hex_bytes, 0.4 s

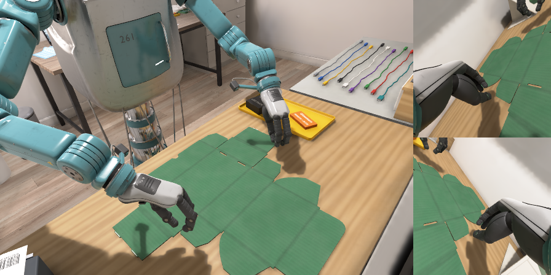R -91 463 342, 23 97 -5, 94 -24 -24, 14, tips 15 32 124, 21 61 125, 4 61 125. L 154 463 591, 6 97 -23, -26 24 93, 14, tips 15 -33 125, 21 -61 125, 4 -61 125. Base. Camera 537, -5 60 80, 100 8 0

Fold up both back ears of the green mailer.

7EC7C4A61800800800D918008008008008008008008008007ED845A5D800800800DA0800800800800800800800800800800800800
